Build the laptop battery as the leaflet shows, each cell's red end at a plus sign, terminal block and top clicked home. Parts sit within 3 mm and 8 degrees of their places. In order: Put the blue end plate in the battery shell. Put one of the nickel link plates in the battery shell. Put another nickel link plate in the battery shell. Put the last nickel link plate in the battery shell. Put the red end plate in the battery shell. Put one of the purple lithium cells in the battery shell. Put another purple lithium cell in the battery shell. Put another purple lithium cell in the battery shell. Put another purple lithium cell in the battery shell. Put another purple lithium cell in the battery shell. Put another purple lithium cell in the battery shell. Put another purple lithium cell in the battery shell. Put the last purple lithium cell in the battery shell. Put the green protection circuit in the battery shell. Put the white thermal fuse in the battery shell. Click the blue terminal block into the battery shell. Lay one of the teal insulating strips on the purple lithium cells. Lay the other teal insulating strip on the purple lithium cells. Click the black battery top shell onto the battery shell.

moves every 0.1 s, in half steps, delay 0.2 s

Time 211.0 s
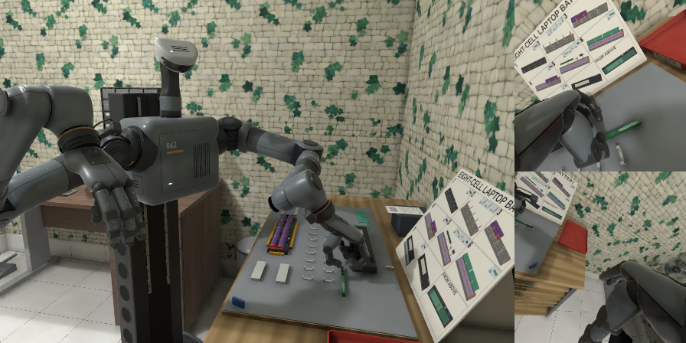C513 R438556393500600501578501438096t517487622i529606623m506607625r482607621e354562429 L552604445500600501400499504006t517470608i525437609m506456575r487460567e541551537

hold
hold
L498510500e500498498
L498520502e500502500
L500526502e498508500
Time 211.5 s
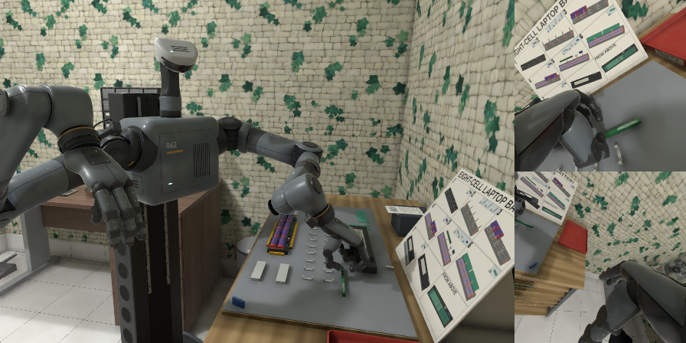C513 R438555393500600501578501438096t517487622i529606623m506607625r482607621e354562429 L552606446500600501400500503006t517470608i525437609m506456575r487460567e541551537

L500528502
L500518500
L500508500
hold
Lt500497500i500503500
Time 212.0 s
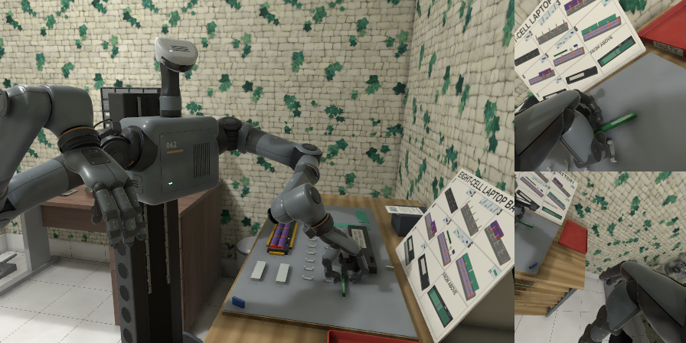C513 R438556393500600501578501438096t517487622i529606623m506607625r482607621e354562429 L552611446500600501400500503006t517470608i525437609m506456575r487460567e540553537

Lt500494500i500505500
Lt500495500
Li500505500
Lt500498500i500505500
Lt500498500i500505500
Lt500497500i500505500
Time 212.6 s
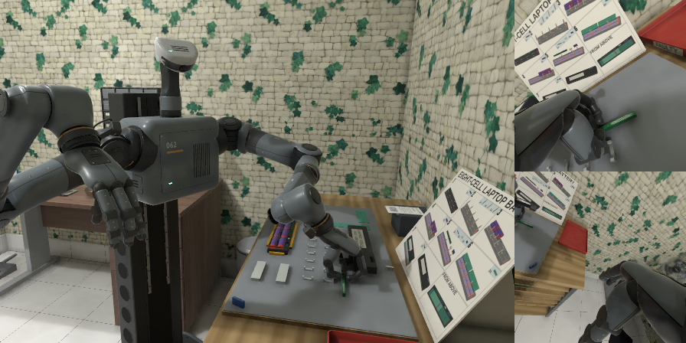C513 R438555393500600501578501438096t517487622i529606623m506607625r482607621e354562429 L552611446500600501400500503000t517465608i525444609m506456575r487460567e540553537

Lt500499500i500501500
Lt501497498i500503498m500500499r500500499
Li500503497m500500498r500500498
Lt501496498i500505497m500500497r500500497
Lm500500497r500500497
Lt501495498i500506497m500500497
